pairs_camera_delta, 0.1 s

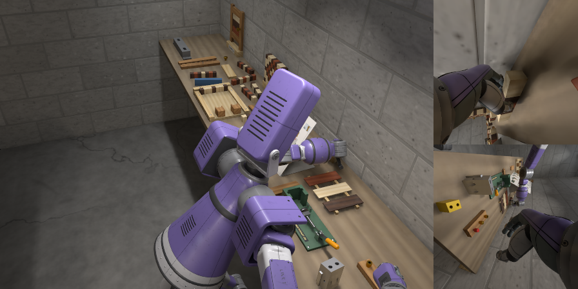R 516 397 1049, 74 35 57, -32 -56 76, 44, tips 15 17 125, 24 76 125, 6 76 125, -10 40 66. L 535 36 1841, -45 21 87, -79 36 -50, 21, tips 15 -28 124, 24 -64 125, 6 -65 125, -10 -40 63. Base. Camera 1966, 0 -81 -59

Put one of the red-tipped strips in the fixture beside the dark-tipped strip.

R: position x=+0 y=+0 z=+0 grip=+1 thumb thumb_x=+0 thumb_y=+0 thumb_z=+0 index index_x=+0 index_y=-1 index_z=+0 middle middle_x=+0 middle_y=+0 middle_z=+0 ring ring_x=+0 ring_y=+0 ring_z=-1 | L: position x=+0 y=-17 z=-12 grip=-15 thumb thumb_x=+2 thumb_y=-17 thumb_z=-5 index index_x=-1 index_y=+10 index_z=-2 middle middle_x=+0 middle_y=+9 middle_z=-3 ring ring_x=+0 ring_y=+0 ring_z=-3 | base forward=+0 left=+0 turn_left=+0.0
